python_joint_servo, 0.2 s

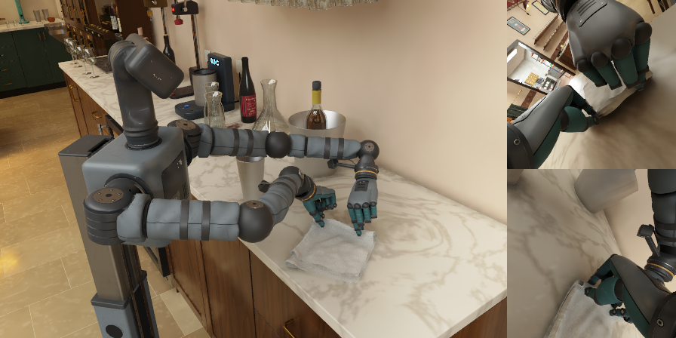R joints 83 -12 -97 74 -124 47 -161, 429 243 30, 29 -2 -96, 25 97 6, 0, tips 14 39 125, 17 52 126, 6 46 62, -10 43 56, -22 42 51. L joints 73 33 -64 33 117 -92 -113, 535 215 30, 16 -23 -96, 26 95 -19, 0, tips 16 -41 126, 17 -56 127, 7 -45 62, -10 -43 56, -22 -42 51. Torso joints 778. Camera 510 -784 716, -23 86 -45, 97 23 -6
right.servo_j([1.441, -0.202, -1.696, 1.288, -2.166, 0.821, -2.813])
right.gripper.move(0.000)
right.move_thumb(0.014, 0.039, 0.125)
right.move_index(0.017, 0.052, 0.126)
right.move_middle(0.006, 0.046, 0.062)
right.move_ring(-0.010, 0.043, 0.056)
right.move_little(-0.022, 0.042, 0.051)
left.servo_j([1.272, 0.583, -1.118, 0.567, 2.050, -1.602, -1.970])
left.gripper.move(0.000)
left.move_thumb(0.016, -0.041, 0.126)
left.move_index(0.017, -0.056, 0.127)
left.move_middle(0.007, -0.045, 0.062)
left.move_ring(-0.010, -0.043, 0.056)
left.move_little(-0.022, -0.042, 0.051)
torso.move(0.778)

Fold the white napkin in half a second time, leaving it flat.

right.servo_j([1.425, -0.228, -1.704, 1.241, -2.169, 0.796, -2.828])
right.move_thumb(0.017, 0.061, 0.117)
right.move_index(0.021, 0.029, 0.116)
right.move_ring(-0.010, 0.044, 0.055)
right.move_little(-0.022, 0.042, 0.050)
left.servo_j([1.292, 0.532, -1.123, 0.428, 2.034, -1.637, -2.049])
left.move_thumb(0.017, -0.062, 0.117)
left.move_index(0.020, -0.031, 0.117)
left.move_middle(0.007, -0.044, 0.062)
left.move_little(-0.021, -0.041, 0.051)
